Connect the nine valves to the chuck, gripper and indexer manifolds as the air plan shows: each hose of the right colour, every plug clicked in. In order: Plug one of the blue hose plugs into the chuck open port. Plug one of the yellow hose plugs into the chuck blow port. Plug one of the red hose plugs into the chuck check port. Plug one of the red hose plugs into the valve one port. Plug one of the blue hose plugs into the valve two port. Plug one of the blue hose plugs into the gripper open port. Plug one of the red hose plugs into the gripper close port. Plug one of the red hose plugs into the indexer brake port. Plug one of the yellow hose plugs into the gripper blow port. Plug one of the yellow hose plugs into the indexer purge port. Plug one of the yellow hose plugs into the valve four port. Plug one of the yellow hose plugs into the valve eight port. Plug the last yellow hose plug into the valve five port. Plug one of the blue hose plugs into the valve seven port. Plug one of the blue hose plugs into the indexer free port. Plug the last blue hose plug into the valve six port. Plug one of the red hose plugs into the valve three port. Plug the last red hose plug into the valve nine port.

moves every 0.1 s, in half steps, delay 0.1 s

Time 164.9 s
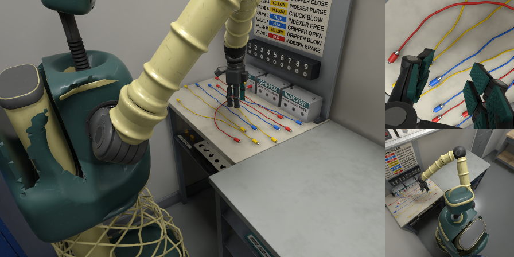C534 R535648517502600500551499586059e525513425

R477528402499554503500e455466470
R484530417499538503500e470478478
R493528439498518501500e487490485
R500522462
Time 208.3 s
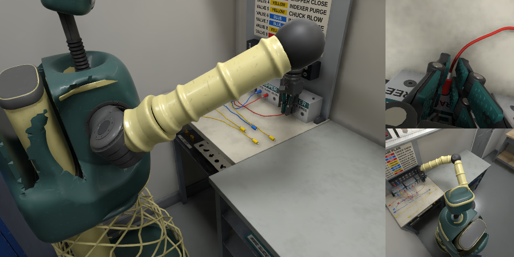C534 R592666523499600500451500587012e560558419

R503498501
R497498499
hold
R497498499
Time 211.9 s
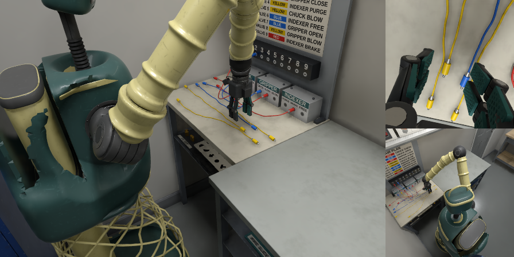C534 R539658509500600500587500549057e525513427

hold
hold
R500512500500500500464
R500526500e509510514
R502542499e512516524
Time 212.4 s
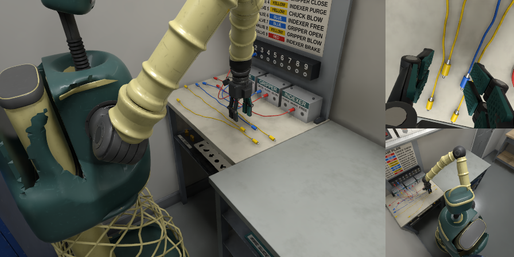C534 R539659509500600500587500549050e526514427

R502548499e514518531
R500544500e512516532
R498536501e509512527
R497528499e505510522
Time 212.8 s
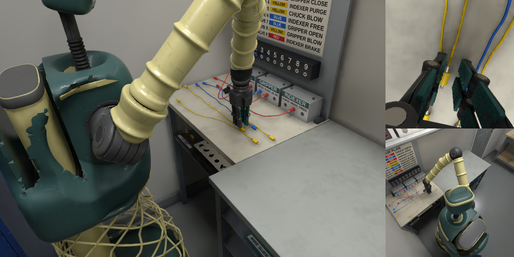C534 R539670509500600500587500549021e529518435

R500520500e502506514
R500512500e502504508
R500506500e501502504
R500506500500500500479e502502506
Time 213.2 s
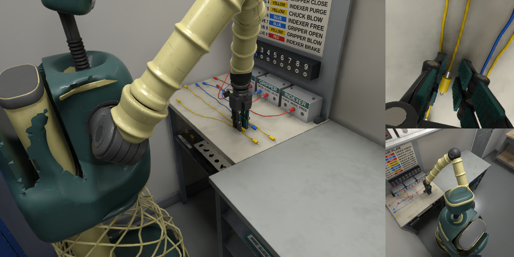C534 R539672509500600500587500549021e529519436

R500506500e502500506
Re500500506
hold
hold
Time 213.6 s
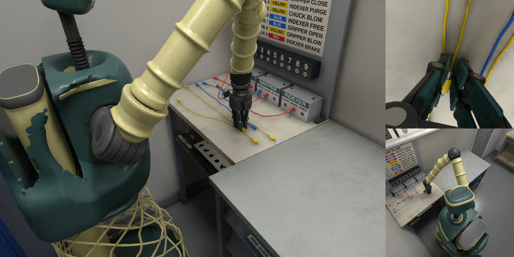C534 R539672509500600500587500549012e530519437

hold
R502492499
R503474501501494497500e495494478
R505452509499478498500
R514440517500460500500
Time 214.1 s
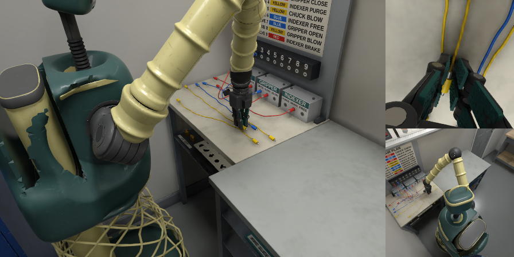C534 R539667510501600500584499555012e529518432

R531450536498440501500e540530454
R545468555498424501500e558554473
R551486561498418501500e563564492
R551498561500416500500e560566504
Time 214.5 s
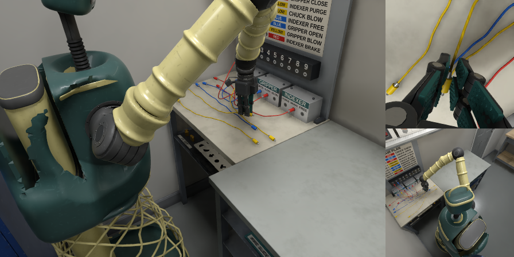C534 R546659518500600500552500586012e536524426

R549506560502416499500e555568514
R551512561500416500500e550570518
R554514563500416500500e546572525
R556516564500422500500e540568531
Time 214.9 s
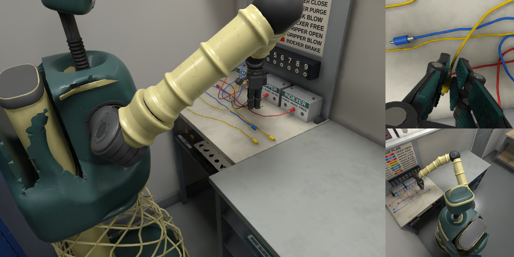C534 R557661531500600500491500600012e548538428

R553514559502440499500e531558532
R547512548501458497500e522548531
R536508533501478497500e512530524
R523506520
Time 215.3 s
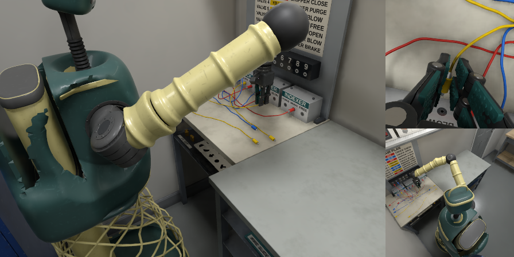C534 R568663543500600500453500588012e555552435

R511502509
hold
hold
hold
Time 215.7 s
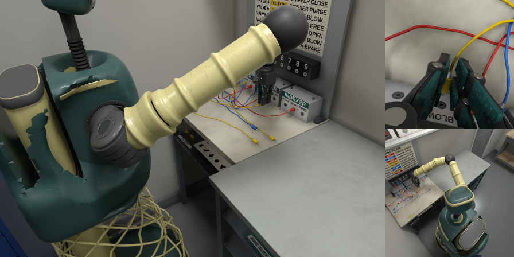C534 R571664544500600500452500588012e556554437

R507504508500498500500
R514506517
R516506518
R516502512
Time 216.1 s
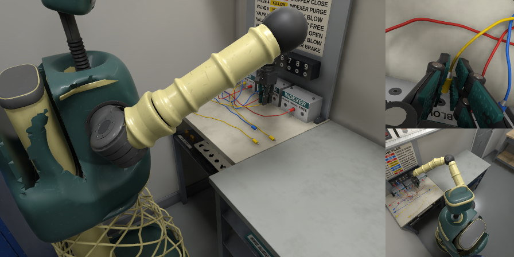C534 R573665547500600500451500587012e556555440

R514498506
R513498506
R513500508
R515500508
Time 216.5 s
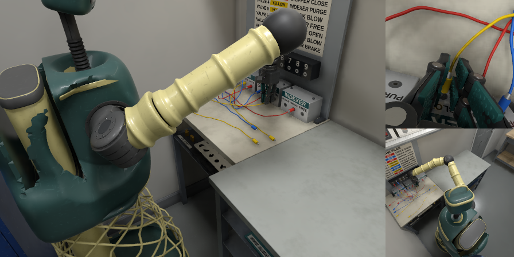C534 R576665548500600500451500587012e556557441

R516500510
R516500510e505510503
R516500510
hold
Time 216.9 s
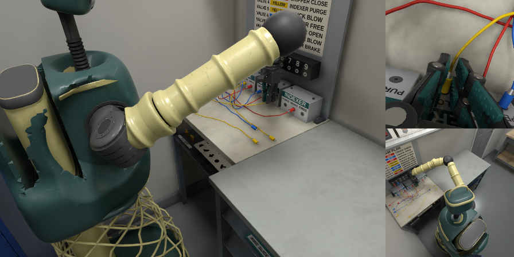C534 R577665549499600499451500587012e557558442

hold
R503500501
R497500499
R496500499
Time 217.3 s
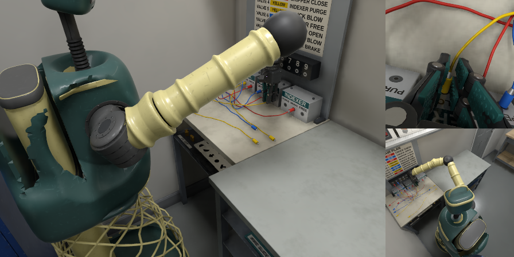C534 R577665549500600500451500587012e557558442

R496500499
hold
hold
R498500501500500500512
hold
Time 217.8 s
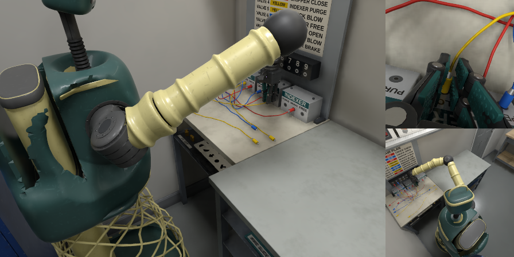C534 R577665549501600500451500587012e557557441

hold
R500500500
hold
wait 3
R500488500
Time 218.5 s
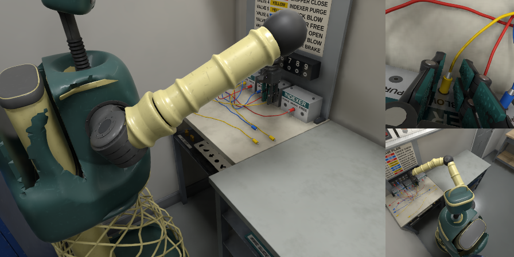C534 R577665549501600500451500587024e557557441

R497472499
R493456492500506500500
R489446478500518500500e487466473
R476444451500536500500e482448449
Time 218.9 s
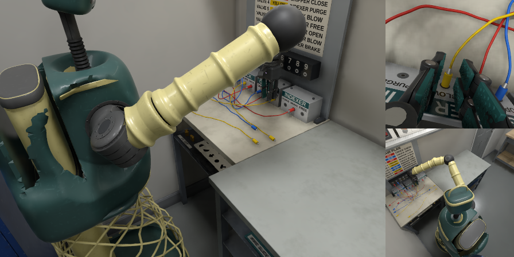C534 R576658548501600500454500589024e556554440

R462448426500554500504e472434433
R453456412500568500500e465426429
R450468409501576502513e458428429
R452480408499578503500e456432434
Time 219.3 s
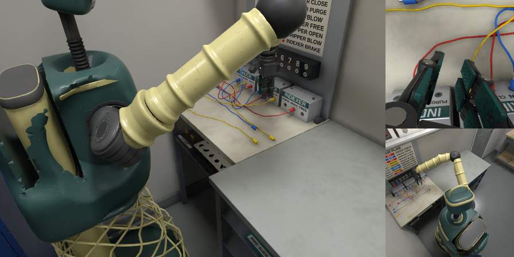C534 R567648530501600501503499600038e548537423

R454490408499578503509e452438442
R454498408499578503500e451440446
R453508406499578503510e449442451
R452518404498576501500e448446456
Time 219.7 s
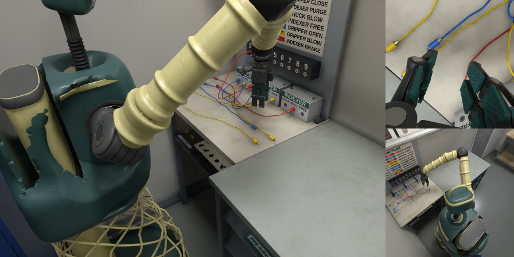C534 R557647509500600501557499582057e537523411

R454528401500572500500e449454460
R460534410501556502500
R471536423499536503500
R485532446498518501500
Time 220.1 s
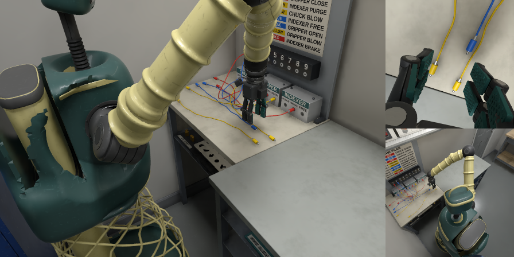C534 R549654490500600501586499552057e528515403

R495524466e499502490
R499512484
hold
hold
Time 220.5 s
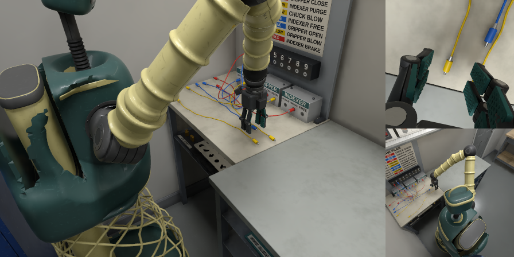C534 R548658485500600501587499549057e528516401

hold
hold
R499514503500502500467
R498528507500504500500
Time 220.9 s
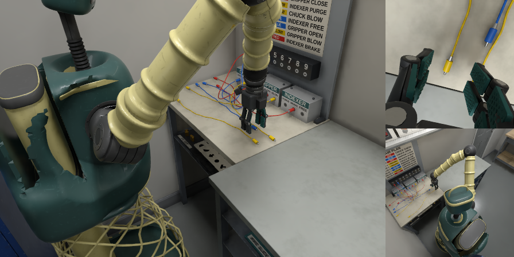C534 R548658486500600500587500549052e528516403

R499542509498506501500
R499550504498506501500e519514540
R498548501500504500500e519516534
R498538501502504499500e515512527
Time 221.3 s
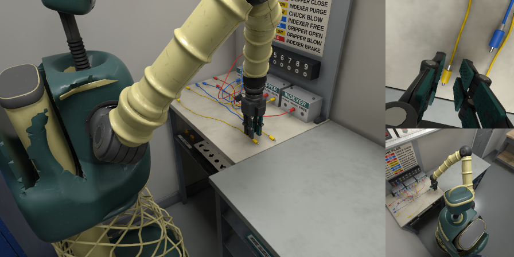C534 R548668487500600499589501545024e532518411

R499528503
R500520500500500500500
R500512500
R500506500
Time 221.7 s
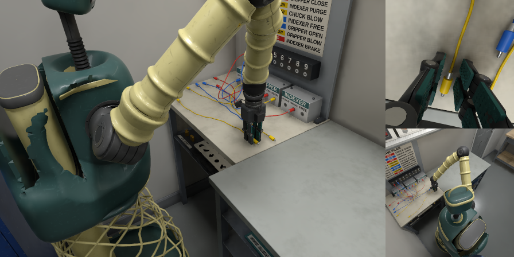C534 R548673487500600500589500545024e533520415

R500504500500500500490
R500504500500500500490
R500504500499500498480
hold
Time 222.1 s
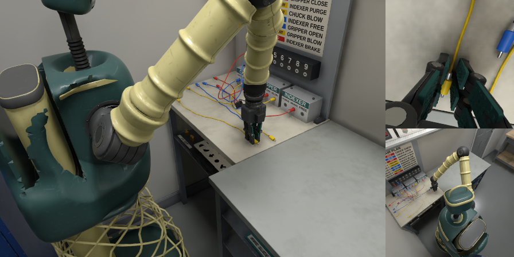C534 R548673487500600500589500545013e534520414

hold
hold
hold
hold
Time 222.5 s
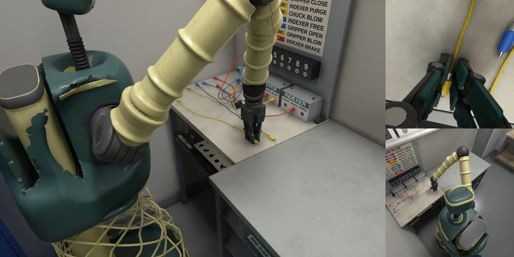C534 R548673487500600500589500545012e533520415

R500490500
R501474502500496500500
R504452505500484500500e494496456
R508440512500472500500e501504443
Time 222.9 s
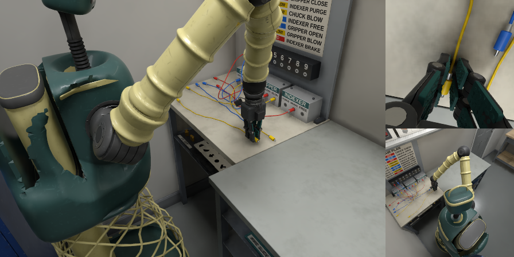C534 R548669487500600500588500547012e532519414

R520432529498452501500e512514446
R532432547498436501500e524528459
R542446560501426502500e536540480
R546464565501422502500e544546500
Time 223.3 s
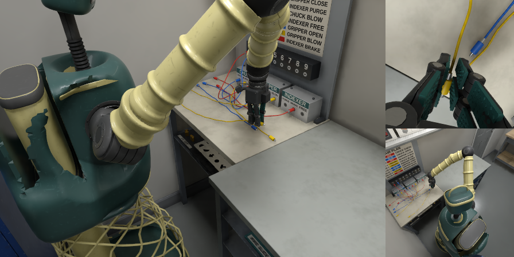C534 R554654496500600500558500582012e536524402

R549482568500422500500e550554518
R550494572500422500500e552556530
R553508573500420500500e551560540
R553520573502422499500e549564547
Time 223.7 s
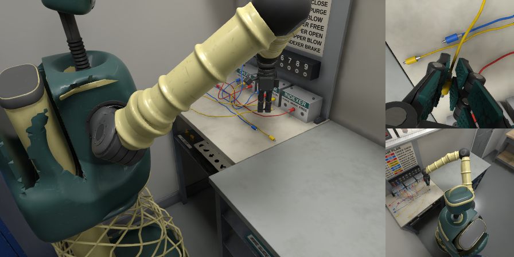C534 R564651509499600499510501600012e544532406

R552536571502426499500e548570552
R551544568501432497500e543568555
R544546557501452497500
R534542541502472499500
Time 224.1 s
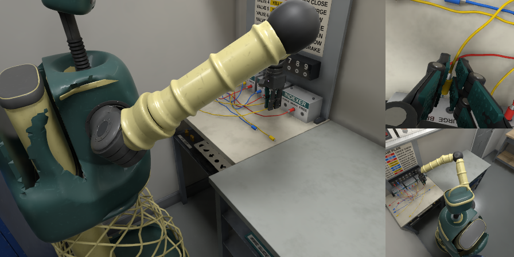C534 R576660525500600499456501590012e556549419

R523532524502488499500
R513522513
R506510506
hold
